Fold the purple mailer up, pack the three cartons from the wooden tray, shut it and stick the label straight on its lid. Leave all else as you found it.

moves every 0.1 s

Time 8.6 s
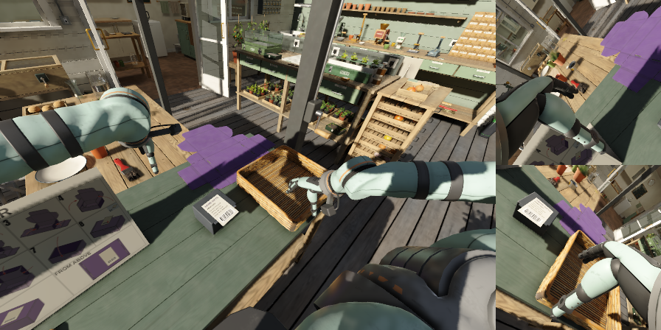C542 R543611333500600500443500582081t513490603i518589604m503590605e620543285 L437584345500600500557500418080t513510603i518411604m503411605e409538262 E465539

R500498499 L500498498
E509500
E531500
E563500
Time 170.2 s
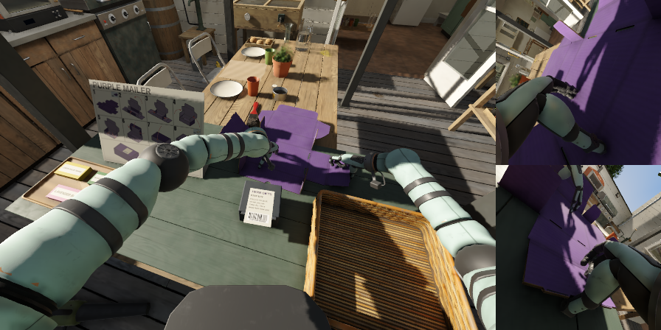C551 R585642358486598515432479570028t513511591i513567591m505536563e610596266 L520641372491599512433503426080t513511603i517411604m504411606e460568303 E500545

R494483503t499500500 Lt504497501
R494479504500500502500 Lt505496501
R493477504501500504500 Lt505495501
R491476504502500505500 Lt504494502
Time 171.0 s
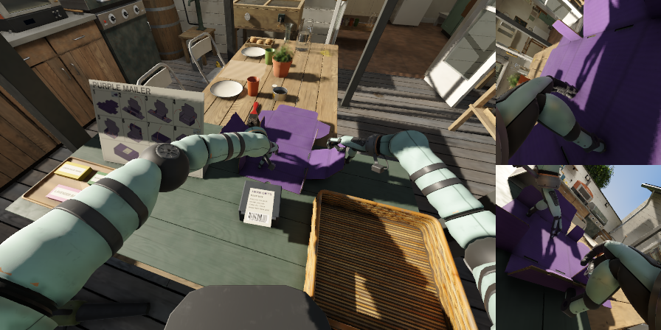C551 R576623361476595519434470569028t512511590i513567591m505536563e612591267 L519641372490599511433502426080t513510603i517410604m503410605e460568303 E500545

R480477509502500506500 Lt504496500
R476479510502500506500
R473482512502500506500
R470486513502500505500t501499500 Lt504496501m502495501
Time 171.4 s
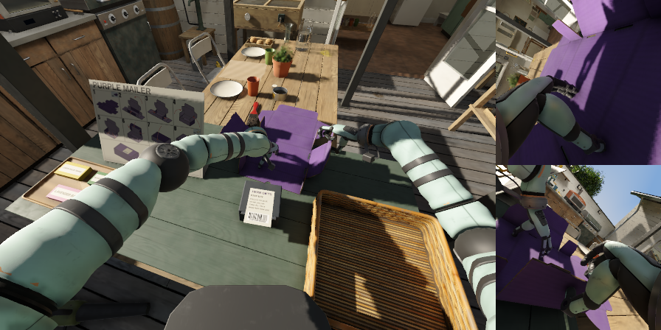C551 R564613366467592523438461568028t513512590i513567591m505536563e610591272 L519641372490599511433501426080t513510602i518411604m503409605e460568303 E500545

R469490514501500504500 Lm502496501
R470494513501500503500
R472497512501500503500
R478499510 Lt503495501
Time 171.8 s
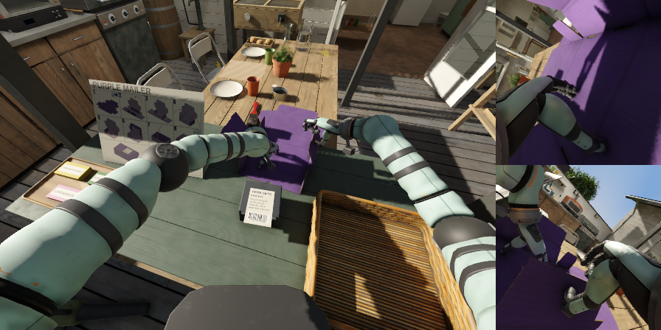C551 R551611371463590524439457567029t513511591i513567591m505536563e604591278 L520641372490599511433502426080t513510602i518411604m504410605e460568303 E500545

R486500507501500501500 Lm501495500
R502497500500500500500
R520492493499500498500 Lm501496500
R534486488499500497500
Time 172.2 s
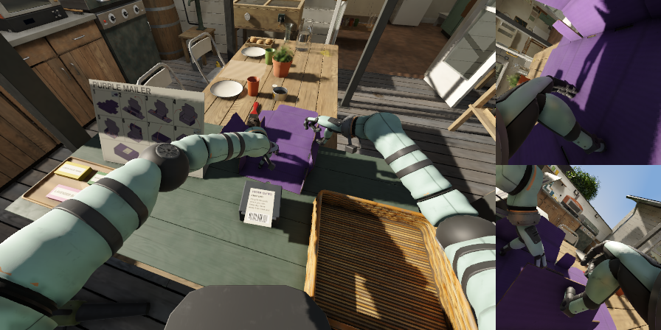C551 R555608370465590524439458567029t513511591i513567591m505536563e605590278 L520641372490599511433502426080t513510602i518411604m504409605e461568303 E500545

R539484486499500498500
R525489491499500499500
Lt502496501
R501500501
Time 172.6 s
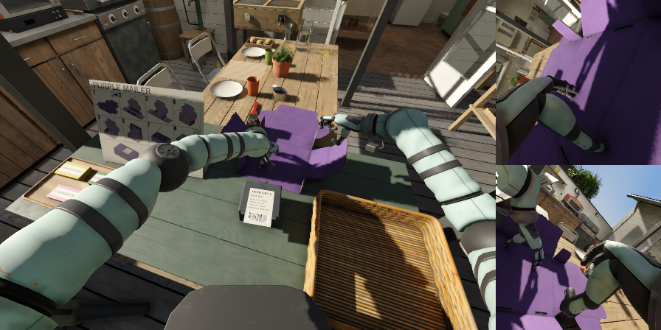C551 R564604366466591523438460567029t513511591i513567591m505536563e611587273 L519641372490599511433502426080t513510602i518411604m503410605e460568303 E500545

Li499500500m501497501
R500500501
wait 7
Lm502497500
hold
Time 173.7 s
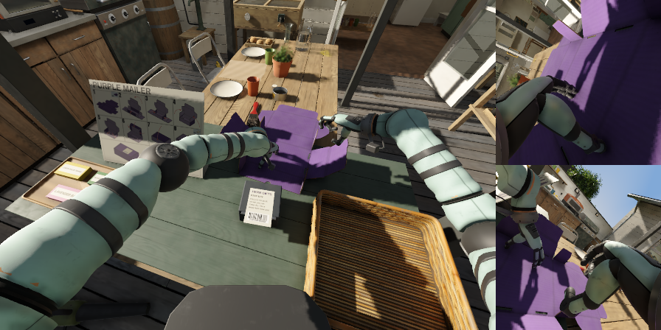C551 R564604366466591523438460567029t513511591i513567591m505536563e611587273 L520641372490599511433502426080t513510602i517411604m503410605e460568303 E500545

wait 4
Li501500500
hold
Lm502498501
hold
hold
hold
Li500501500
Li500502500
Li500503501
Li500504501
Li499505502m502498502
Li499507502
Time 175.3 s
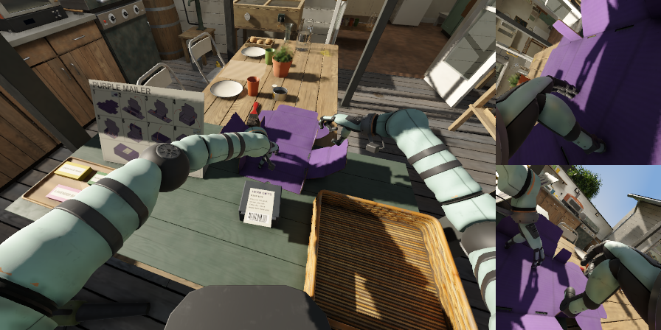C551 R564604366466591523438460567029t513511591i513567591m505536563e611587273 L520641372490599511433502425080t513510602i518414605m503410605e461568303 E500545

hold
Li500506501
hold
Li500506501
Rt500499502i500502503m500500502 Li500507502m502497500
Rt502495508i500508510m500501514 Lt501496500i500508502
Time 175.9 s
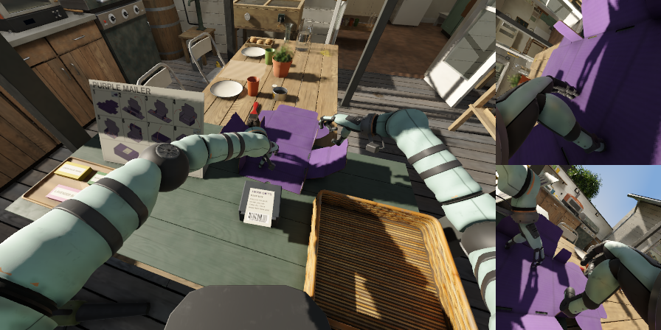C551 R564604366466591523438460567030t514510592i513569593m505536564e611587273 L520641372491599512433503425080t513509603i517417606m503411606e460568303 E500545

Rt501488513i502516513m499517534 Li500507501m502496499
Rt498482510i504517509m498538539
Rt500484505i505512503m499547528
Rt500490501m500536510 Li502508502m499500500
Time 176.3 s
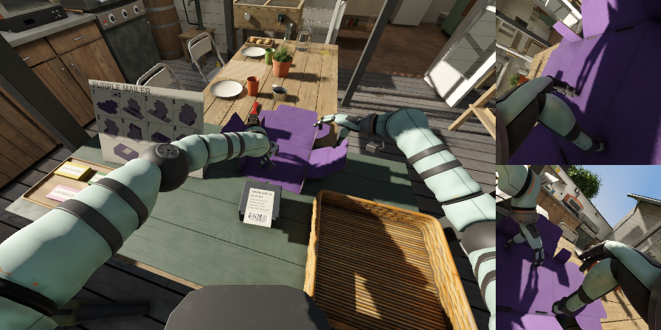C551 R564605366466591523438460567077t514492604i517588604m503575606e611587273 L520641372491599511433502426080t513508602i516417605m505408605e460568303 E500545

Rt500496500m500522501 Li502509502m498502500
Rt499499500
Lt502497501i503508502m499502500
hold
hold
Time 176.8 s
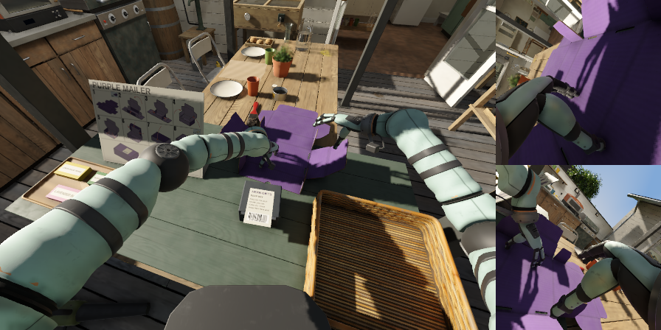C551 R564605366466591523438460567081t513490603i518589604m503589605e611587273 L520641372491599511433502426080t513508602i516417606m503410605e460568303 E500545

R500502509502497493500t499501500i500497501m500499500 Li503508501
R500504518504494486500t499506501i500490501m500494500
R500504521505492484500t500511501i500485501m500488500 Li503507501
R500504520506492483500t500515501i500487500m500488500
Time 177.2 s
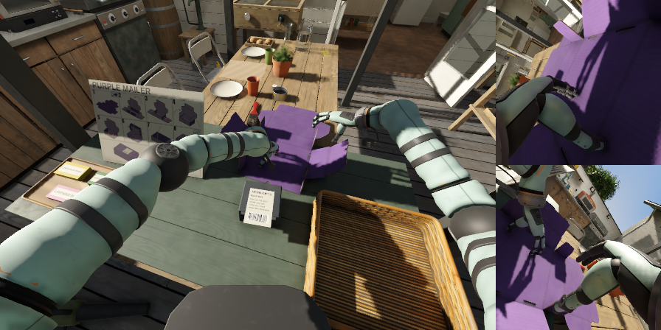C551 R564606372479594525427468560073t513495604i518579606m503584605e607584279 L520641372491599511433502425080t514508603i517417606m503410605e460568303 E500545

R500504520506493483500t500513500i500489500m500488500 Li503508502
R500505520505493484500t500511500i500488500m500488500 Li503509502
R501505520505493484500t500512500i500495500m500488500
R500505520506493483500t500505500i500495500m500493500 L498508497
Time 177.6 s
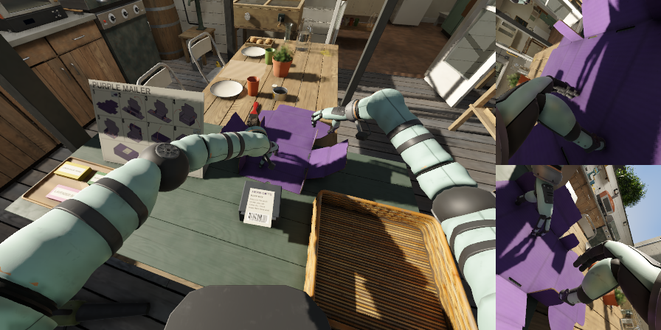C551 R565609381499595532415482549044t513510605i518566605m503568606e601580287 L520641372491599511434502425080t514508603i517417606m503410605e460568303 E500545

R500506518506493483500t500504500i500497500m500495500 L498499496
R501508517505493485500t500503500m500497500 L498490497
R502511516504495490500t500506499i500496499m500497499 L498488498t500501501i502508501
R503514515502498495500t500501500i500499500m500499500 L497491498t498503501i500495499
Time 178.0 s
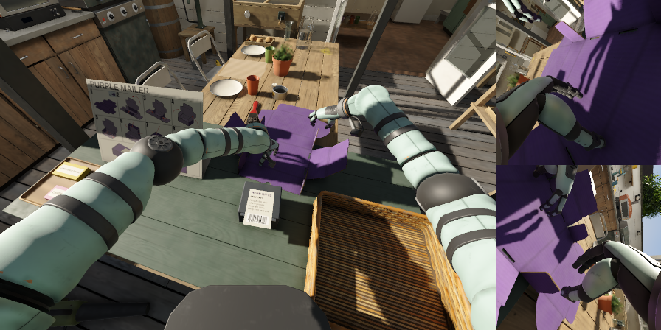C551 R567614389515590540408498539033t513516604i518562605m503563605e594578291 L519638370490599509433500426076t515507604i520425607m503410605e458565303 E500545

R504519514t500505499i500496499m500498499 L498501497t498504500i498488498
R504521512501500499500t500499500i500501500m500500501 L498510498i498487497
R502514507m500500501 L499512498
Rm500501500 L499510498t500501500i499496499
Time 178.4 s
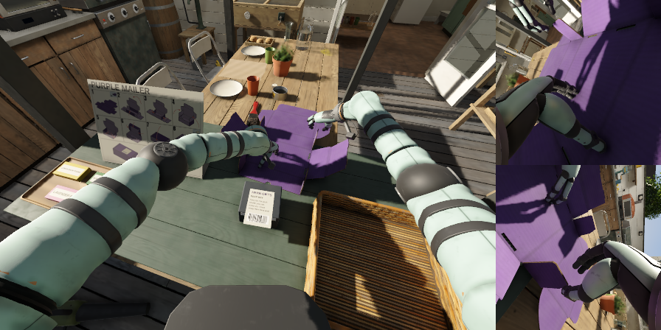C551 R568621394516590541408499538032t513517604i518562605m503563606e585576297 L519641371490599510433501426080t513510603i518413605m503411605e460568302 E500545

L498509497i500497499
R500501499
Lm501499501
hold
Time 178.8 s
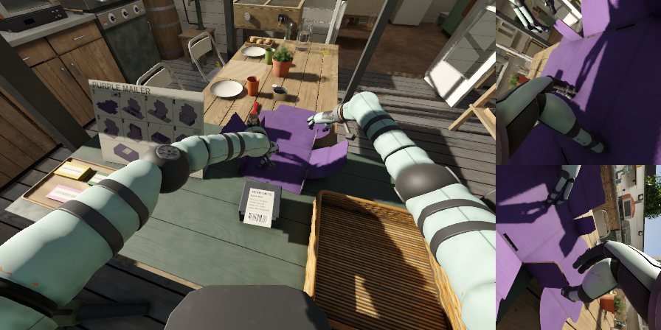C551 R569621395516590541408499539034t513516604i518562605m503563605e585576298 L520642372491599511433502426080t512511603i518411604m502411604e461569303 E500545

R499501501t500502500i500498500m500498500 Lt501500500
R500507501501500499500t500505500i500496500m500495500 Lm502498502
R500514501503500499500
R500518501504500498500t500504500i500496500m500495500
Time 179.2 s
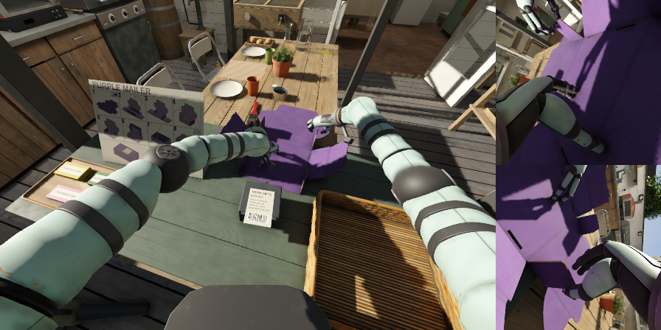C551 R569626395517588544408499539026t513520604i518559605m504559605e584578298 L520641372491599511433502426080t512511603i518410604m503412605e461569303 E500545

R500517501504500498500t500503500i500496500m500495500 Lt501499501
R501511501503500499500t500503500i500496500m500495500 Lm502497501
Rt500503500i500496500m500495500 Li500501500
Rt500504500i500496500m500495500 Lm502496501
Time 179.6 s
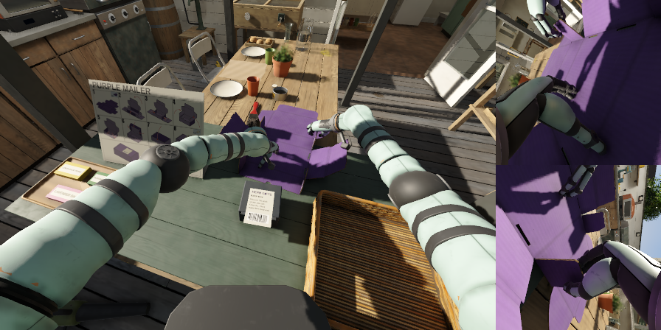C551 R569629395519586547408499539018t513523604i518554605m504553605e584581297 L520641372491599512433503426080t513511603i518411604m503412605e460569303 E500545

R499499500i500496500m500495500
Rt500504500i500496500m500495500 Lt501498500m502495501
Rt500504500i500496500m500495500 Lt501498501
Rt500504500i500496500m500495500
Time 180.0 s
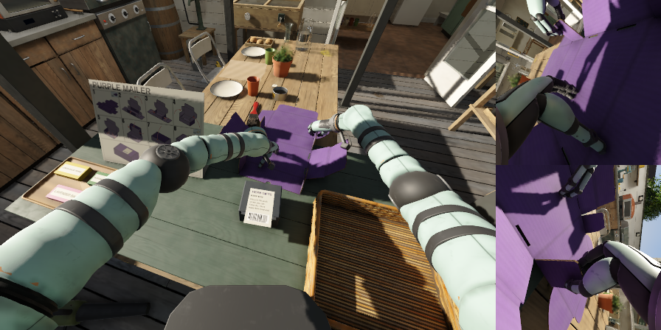C551 R569629395519586547408499539008t513528604i518550605m504547605e584581297 L520641372491599512433503426080t513510603i518411604m503412605e461569303 E500545

Rt500504500i500496500m500495500 Lt502499501m502495501
Rt500504500i500496500m500495500 Lm502494501
Rt500504500i500496500m500497500
R499499500499500500500t500499500i500495500m500500499
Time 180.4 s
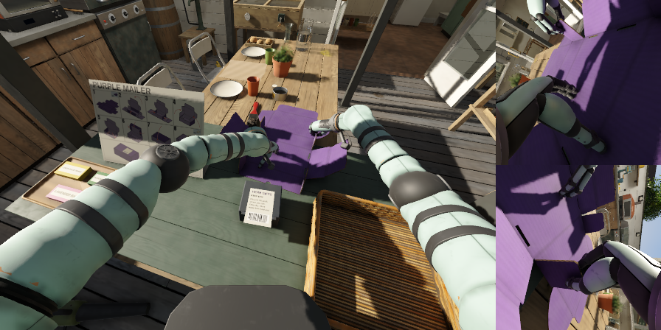C551 R569629395519586547408499539001t513530605i518545605m503543606e584581297 L520641372491599512433503426080t513511603i518411604m504411606e461569303 E500545

R498498498t500506498i500497499m500497498 Lt501499500m502494500
R497496496498500501500t502517493i499491495m500493496
R497496494497500502500t503528486i499486491m501490495 Lm501493499
R496495492496500502500t504529485i499484491m501489494
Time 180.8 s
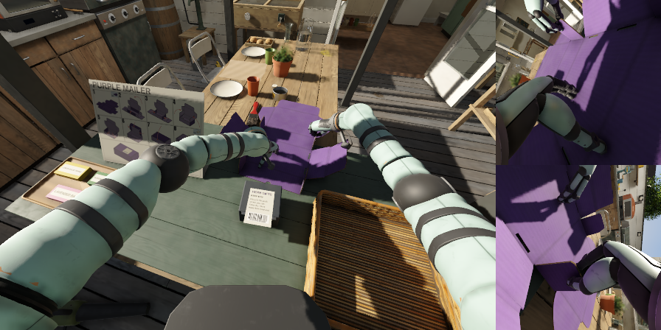C551 R568628393517588544408499539000t512532604i517542604m505543605e586581296 L519641372491599512433503426080t513511603i518411604m504412605e460569303 E500545

R494494490495500502500i499485492
R492494487494500502500 Lm501492500
R491495483494500502500 Lt501497501
R491498481495500502500 Lm501491500
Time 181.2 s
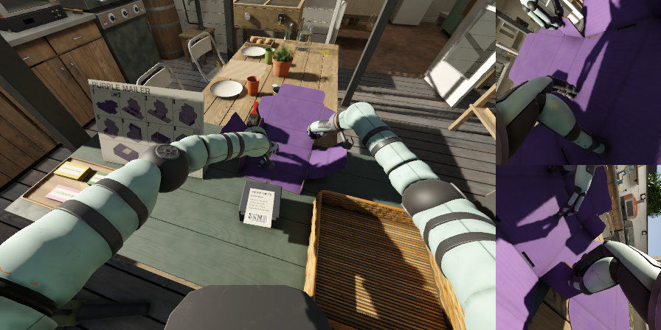C551 R565626387516591538408500539000t512532604i518542604m505542605e590583293 L519641372491599512433503426080t513512603i518411604m504412605e460569303 E500545

R491501480496499502500
R491504480496499502500 Lt500496501
R491507481496500502500 Lm501490499
R492510483496500502500t507527486
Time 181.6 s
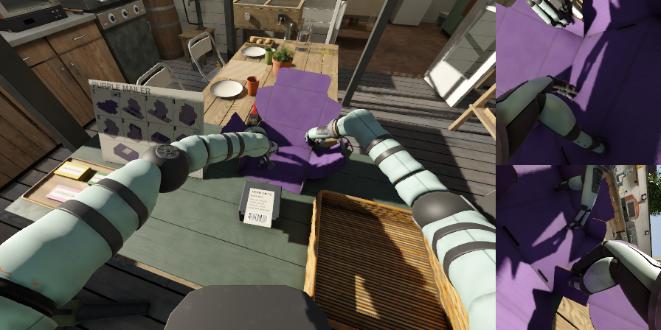C551 R562628379513593534408499539000t511533604i518542604m505542605e595586288 L519641372491599512433503426080t513511603i518411604m504411605e460569303 E500545

R493512485496500501500 Lt501496501
R494512488496500501500
R495512490 Lt502495501m501498500
R496511492t508528485 Lt502495501m501500501
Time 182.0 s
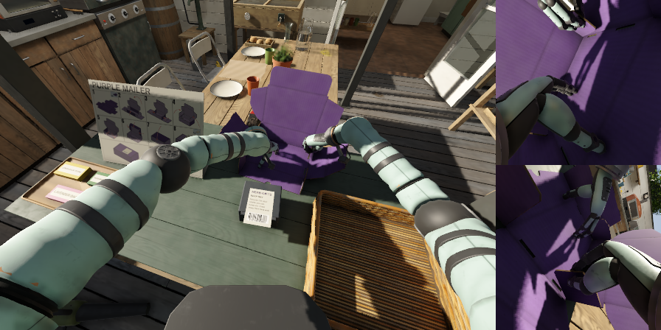C551 R559633374512595530408499539000t511533604i518543604m505542604e596589285 L519642372490599510433501425080t512510603i518410603m504403604e461569302 E500545

R497510494 Lt502495501m501502501
Lt502494501m501504502
Lm501506502
Lt502495501m501508502
Lt502496500i500503501m500509502
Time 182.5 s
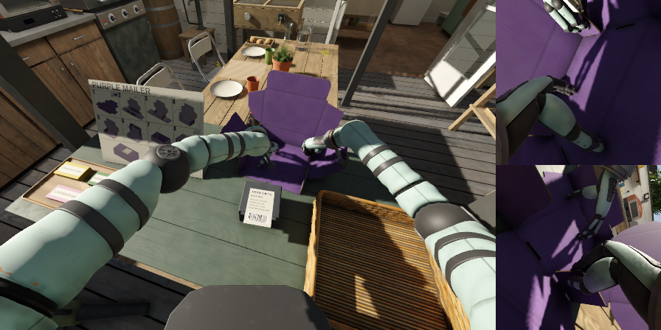C551 R559634373512595530408499539000t512533604i518543604m505542604e597590284 L519642372490599510433501426080t512510603i518410603m504403604e461569302 E500545

R500497502 Li500504501m500511502
R502492506 Lt503496500i500505501m500512502
R503489509501500500500 Lt503495501i501507502m501513502
R504487512502500499500 Li501508502m501513502
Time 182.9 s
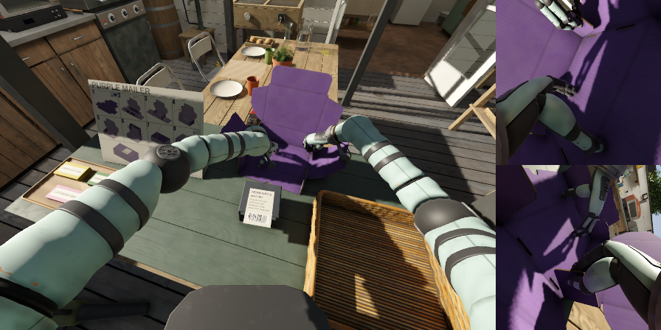C551 R560630375512594531408499539000t513533604i518543604m505542605e596589285 L519641372490599510433501426080t512510602i517411604m503406604e461569302 E500545

R506488515502500498500t508527485i498484491 Li501509503m501513502
R506490516502500499500 Li501511503
R505492515503500499500 Lt503496501i501512503m500511502
R505495514503500499500 Lt503496501i500512503m500510502
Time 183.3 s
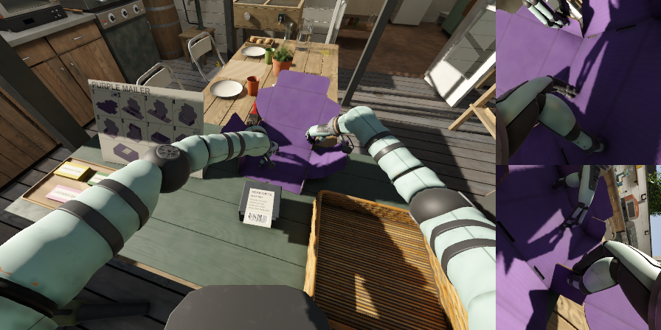C551 R563627382513593534408499539000t515533603i517543604m505543605e593585289 L520641372491599511433502426080t513509602i518414605m504412605e461569302 E500545

R504497511502500499500 Li500512502m500509502
R502498507
R501499504501500499500 Li501511502m500506502
Rt505526486m499488492 Li501511502m500504502
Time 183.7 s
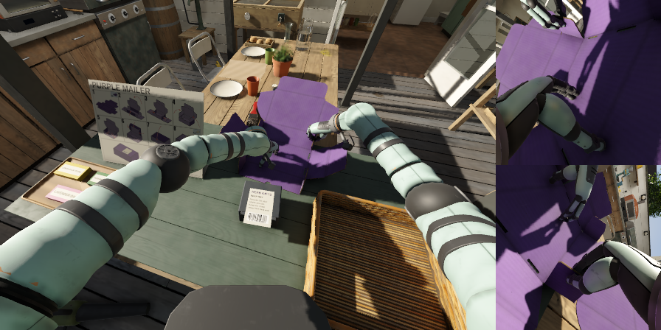C551 R564626385514593535408499538000t515534603i517543604m505543606e591584291 L520641372491599511433502426080t513508603i517417605m504414606e460569303 E500545

hold
Lm500502501
hold
Lm500501501
Lm500500501
Rt504526486i499485492m499487492 Lm500499501
L496507497t500491503i500509502m500502500
L496493497t499485502i500509500m500507499
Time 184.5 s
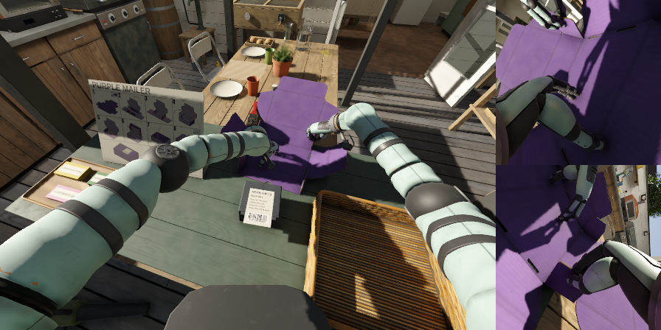C551 R564626385514593535408499538000t515534603i518543604m503543605e591584292 L520641372491599511433502426079t514507603i518417606m504414606e460569303 E500545

Rm501488493 L496476497t499483501i500511499m500510499e488477509
L495462497t499489500i500506499m500511500e485468511
L494460495500501500500t500492499i500507499m500512500e483470509
L492469494500507500500t500496500i500505500m500512500
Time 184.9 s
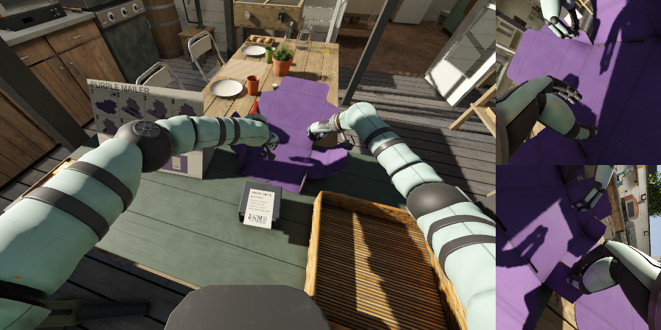C551 R564626384514593535408500538000t515534603i518543604m503543605e592583290 L518630370490599510433500426052t513492605i518428605m504425605e453556305 E500545

Rt503526487 L490480493501513500500t500496500i500505500m500511500
L488486494501517500500t500496500i500505500m500505500
L487489494501518501500i500505500m500503500
R499499499 L486491493501518501500t499500500i500501500
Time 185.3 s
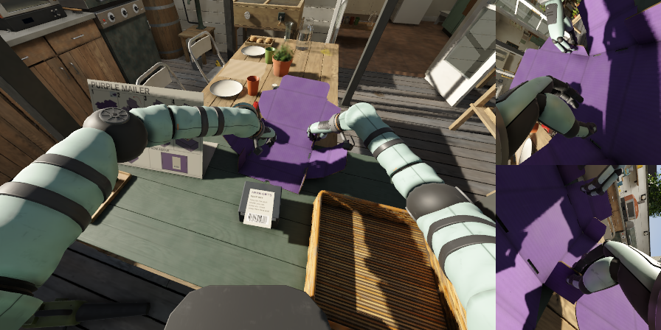C551 R564626384514593535408499538000t515533604i518543604m503543605e592583290 L514622368492599514417501444037t513486605i518436605m504436605e443553307 E500545

L485491492501518500500t500490498i500507499m500505499
L485491492502519500500t500499500i500501500m500501500
L485492492502519500500t501493499i500505499m500502499
L485491493501518500500t500503500i500498500m500498500
